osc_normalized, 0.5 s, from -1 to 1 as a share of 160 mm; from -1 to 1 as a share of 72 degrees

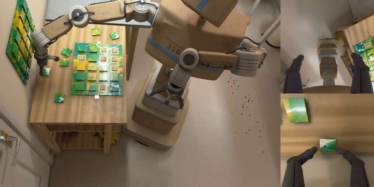R 338 -697 40, 4 -10 -99, 95 32 0, 53, tips 0 -35 146, 0 34 147. L 346 -3 295, 0 0 -100, 0 -100 0, 126, tips 0 75 146, 0 -74 147. Base. Camera 892 -63 1328, -45 -6 -89, -38 92 14

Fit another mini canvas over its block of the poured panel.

[-0.001, 0.002, -0.118, 0.000, 0.000, 0.000, 0.10, 0.000, -0.014, 0.000, 0.000, 0.011, 0.000, 0.000, 0.000, 0.000, 0.000, 0.000, 0.000, -1.00, 0.000, 0.000, 0.000, 0.000, 0.000, 0.000, 0.000, 0.000, 0.000]
